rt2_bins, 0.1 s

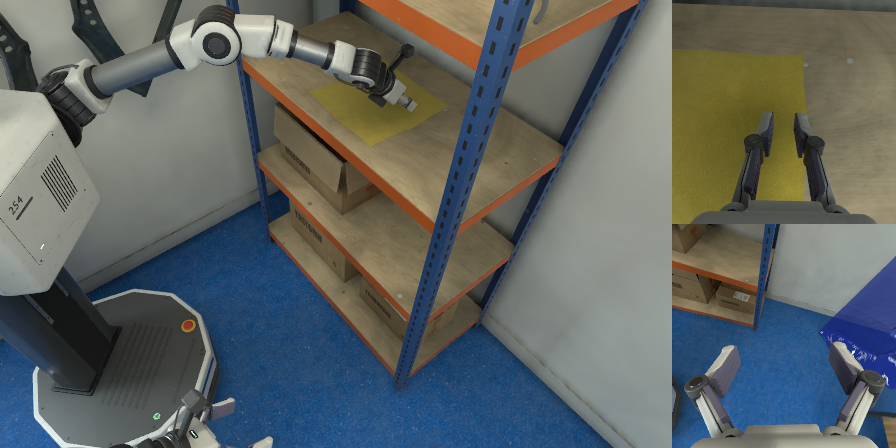R 598 -322 934, 64 57 -52, 76 -57 30, 96. L 822 487 1007, 50 48 -72, 70 -72 0, 24. Camera 761 -547 1763, -7 63 -78, 99 12 1

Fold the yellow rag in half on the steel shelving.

0 128 128 128 128 128 128 0 128 129 120 128 128 128 191
